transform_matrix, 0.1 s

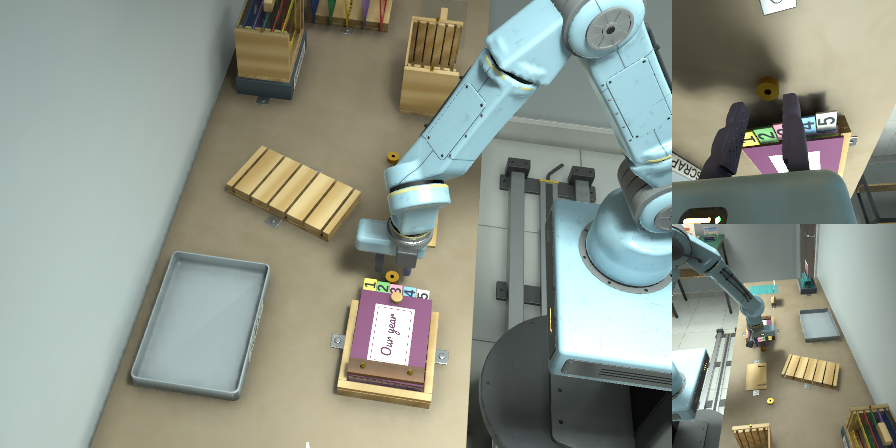R 441 137 842, 0 0 -100, -100 1 0, 33. Camera 474 866 1859, 7 -62 -78, -99 -14 3
matrix: -0.007 -1.000 -0.002 0.441 -1.000 0.007 0.000 0.137 0.000 0.002 -1.000 0.842; gripper: 0.033

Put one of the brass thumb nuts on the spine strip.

matrix: -0.008 -1.000 -0.001 0.443 -1.000 0.008 0.000 0.137 0.000 0.001 -1.000 0.830
